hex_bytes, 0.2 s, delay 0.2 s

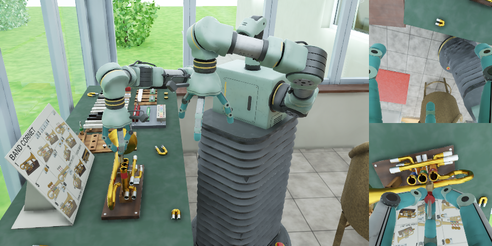R -210 516 901, 1 100 0, -61 1 -79, 11, tips 0 -14 146, 11 6 146, -12 7 146. L 53 374 798, 0 100 0, -73 0 69, 142, tips 0 82 147, 71 -41 147, -71 -41 147. Base. Camera 735, 0 43 90, 100 0 0

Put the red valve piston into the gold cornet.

7FD802806800800800FFF8008008008008008008008008008008067FF800800800000800800800800800800800800800800800800
